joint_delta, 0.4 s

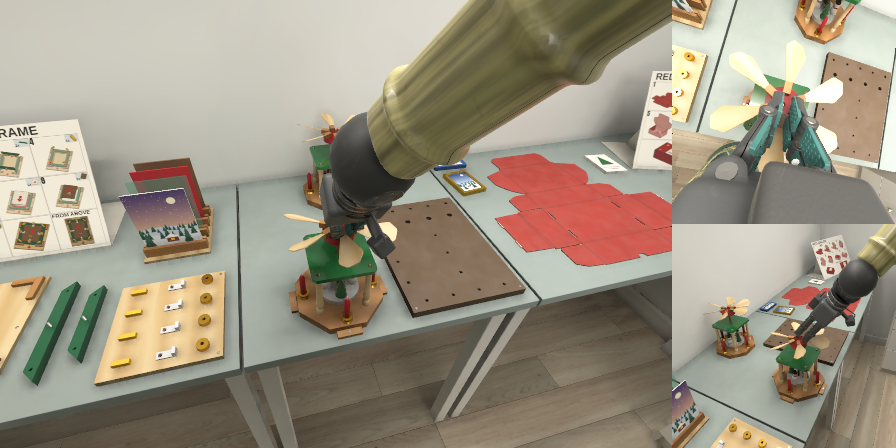R joints 166 5 42 135 -85 -21 93, 536 75 227, 54 21 -82, 38 -93 1, 11. Torso joints 538. Camera 133 14 574, 74 13 -66, 17 -99 0

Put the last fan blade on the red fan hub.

R470521516505450469533497 T501
